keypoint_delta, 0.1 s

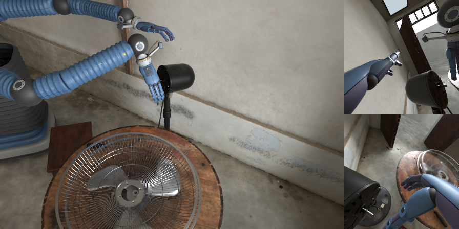R -46 755 890, 7 93 37, 42 31 -85, 116, tips 15 -27 138, 23 111 142, 6 110 142, -10 111 137. L -56 676 1114, 43 72 -54, -79 59 17, 0, tips 62 -120 84, 33 -128 136, -18 -139 134, -20 -125 135. Camera 1616, 3 73 68, 100 -5 0

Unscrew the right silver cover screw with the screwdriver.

R477505487515511479489494508t500523503i500492500m500492500r500492500 L500500500497503500504497498t500499500i500500500m498503501r502498499
